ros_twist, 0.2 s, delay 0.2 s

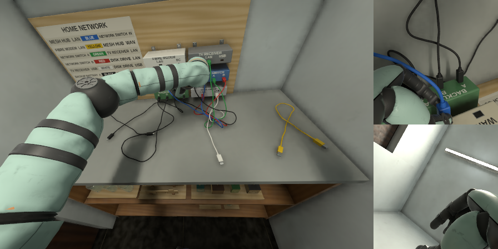R 475 -48 662, 61 71 36, -62 13 77, 16, tips 13 20 104, 12 60 105, 6 36 63. L 725 270 145, 58 82 -3, 5 0 100, 1, tips 13 -29 104, 13 -49 105, 5 -37 53. Base. Head 17 27. Camera 247 26 413, 66 26 -70, 27 -96 -9

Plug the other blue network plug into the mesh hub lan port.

right_twist: {linear: {x: 0.000, y: 0.000, z: 0.000}, angular: {x: 0.00, y: 0.00, z: 0.00}}
right_gripper: {position: 0.016}
right_thumb: {thumb_x: 0.000, thumb_y: 0.000, thumb_z: 0.000}
right_index: {index_x: 0.000, index_y: 0.000, index_z: 0.000}
right_middle: {middle_x: 0.000, middle_y: 0.000, middle_z: 0.000}
left_twist: {linear: {x: 0.014, y: 0.005, z: 0.001}, angular: {x: 0.00, y: 0.00, z: 0.00}}
left_gripper: {position: 0.000}
left_thumb: {thumb_x: 0.000, thumb_y: 0.000, thumb_z: 0.000}
left_index: {index_x: 0.000, index_y: 0.000, index_z: 0.000}
left_middle: {middle_x: 0.000, middle_y: 0.000, middle_z: 0.000}
cmd_vel: {linear: {x: 0.000, y: 0.000}, angular: {z: 0.00}}
head: {pan: 0.00, tilt: 0.00}
